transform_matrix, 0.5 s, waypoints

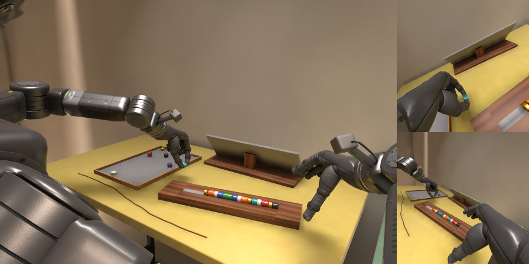R 546 -292 134, 1 58 -81, 81 47 35, 96, tips 15 -12 123, 21 106 124, 4 106 125, -13 107 122, -28 104 102. L 639 104 71, 10 -20 -97, -99 -10 -9, 4, tips 15 -34 124, 16 -62 125, 7 -44 71, -10 -40 63, -21 -39 57. Base. Camera -7 -450 407, 76 59 -27, 61 -79 0
right matrix: -0.586 0.811 0.008 0.546 0.662 0.473 0.581 -0.292 0.467 0.345 -0.814 0.134; gripper: 0.096; thumb: 0.015 -0.012 0.123; index: 0.021 0.106 0.124; middle: 0.004 0.106 0.125; ring: -0.013 0.107 0.122; little: -0.028 0.104 0.102
left matrix: 0.084 -0.991 0.105 0.639 -0.974 -0.103 -0.200 0.104 0.209 -0.085 -0.974 0.071; gripper: 0.004; thumb: 0.015 -0.034 0.124; index: 0.016 -0.062 0.125; middle: 0.007 -0.044 0.071; ring: -0.010 -0.040 0.063; little: -0.021 -0.039 0.057
base: 0.000 0.000 0.000

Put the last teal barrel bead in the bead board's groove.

right matrix: -0.586 0.811 0.008 0.546 0.663 0.473 0.580 -0.292 0.467 0.345 -0.814 0.134
left matrix: 0.206 -0.970 0.131 0.587 -0.788 -0.244 -0.566 0.010 0.580 0.013 -0.814 0.046; gripper: 0.000; thumb: 0.016 -0.037 0.123; index: 0.016 -0.060 0.125; little: -0.021 -0.039 0.058
